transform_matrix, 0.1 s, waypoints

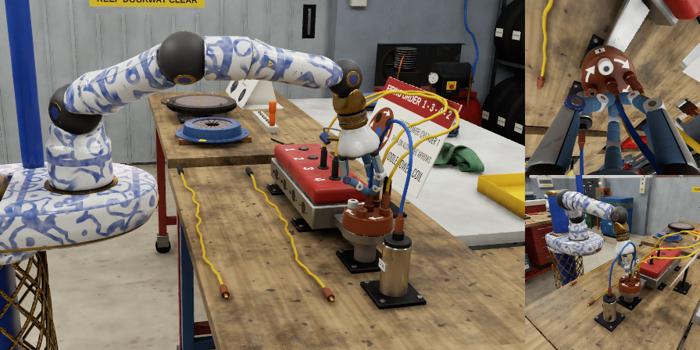R 659 -203 994, 27 -2 -96, 96 2 27, 4, tips 0 -4 142, 8 14 146, -8 7 145. Base. Camera 151 -1378 1437, 22 92 -31, 98 -22 2
matrix: -0.010 0.963 0.270 0.659 1.000 0.015 -0.017 -0.203 -0.020 0.270 -0.963 0.994; gripper: 0.004; thumb: 0.000 -0.004 0.142; index: 0.008 0.014 0.146; middle: -0.008 0.007 0.145
base: 0.000 0.000 0.000

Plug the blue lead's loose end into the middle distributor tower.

matrix: -0.011 0.965 0.262 0.662 1.000 0.015 -0.013 -0.200 -0.017 0.262 -0.965 0.978; gripper: 0.012; thumb: 0.000 0.009 0.135; index: -0.015 -0.009 0.127; middle: 0.014 -0.009 0.128
